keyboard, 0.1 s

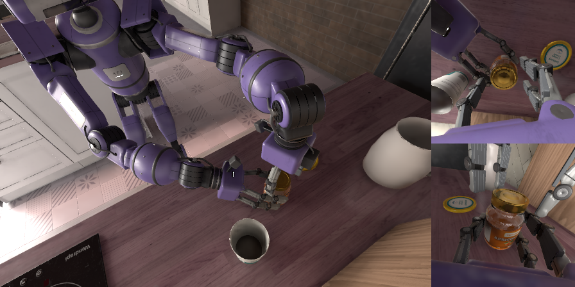R 112 571 277, 96 27 -11, -12 0 -99, 70. L 115 500 275, 0 100 0, 64 0 77, 82. Camera 616, -9 77 63, 99 11 0

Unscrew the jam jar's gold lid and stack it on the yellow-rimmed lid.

R> x10 L> x38
